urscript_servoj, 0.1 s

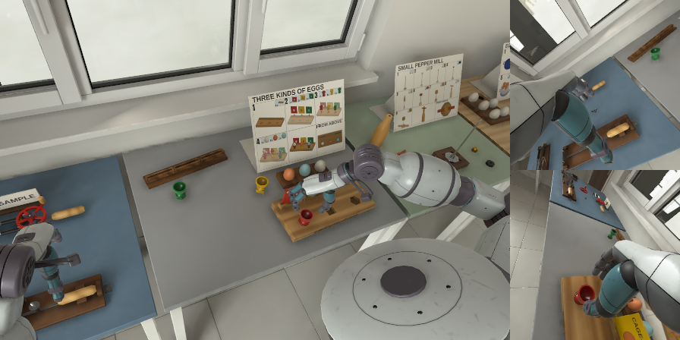R joints 107 73 -67 129 92 -60 -4, 592 -206 120, 1 1 -100, 52 86 1, 61, tips 22 17 153, 30 98 155, 6 99 155. L joints 49 71 25 122 74 -98 23, 579 507 261, 0 0 -100, -100 0 0, 119, tips 21 14 152, 30 -130 154, 6 -130 154. Torso joints 278. Base. Camera 110 312 1022, 57 -34 -75, -41 -91 10
servoj([1.8742, 1.2655, -1.1614, 2.2497, 1.6030, -1.0461, -0.0761]) # right
rq_move(125) # right
set_thumb([0.022, 0.017, 0.153]) # right
set_index([0.030, 0.098, 0.155]) # right
set_middle([0.006, 0.099, 0.155]) # right
servoj([0.8482, 1.2306, 0.4289, 2.1335, 1.2957, -1.7135, 0.3999]) # left
rq_move(0) # left
set_thumb([0.021, 0.014, 0.152]) # left
set_index([0.030, -0.130, 0.154]) # left
set_middle([0.006, -0.130, 0.154]) # left
set_torso([0.278])
set_base([0.000, 0.000, 0.0000])

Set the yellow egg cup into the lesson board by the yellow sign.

servoj([1.9115, 1.2439, -1.1341, 2.2513, 1.5670, -1.0831, 0.0417]) # right
rq_move(126) # right
set_thumb([0.022, 0.018, 0.153]) # right
set_middle([0.006, 0.098, 0.155]) # right
servoj([0.8485, 1.2308, 0.4276, 2.1327, 1.2955, -1.7126, 0.3997]) # left
set_base([0.000, 0.000, 0.0001])
